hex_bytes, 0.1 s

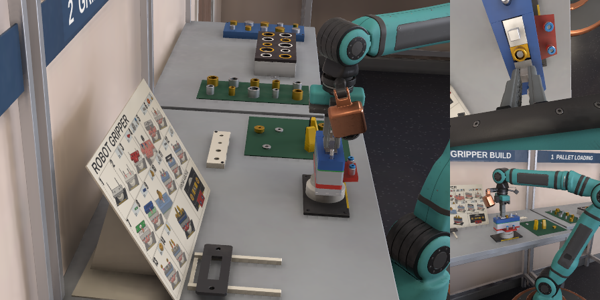R 249 649 1403, 0 100 2, 100 1 -8, 11. Camera 798, 1 43 90, 100 -3 0

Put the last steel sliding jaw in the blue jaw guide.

803800819800800800FF7
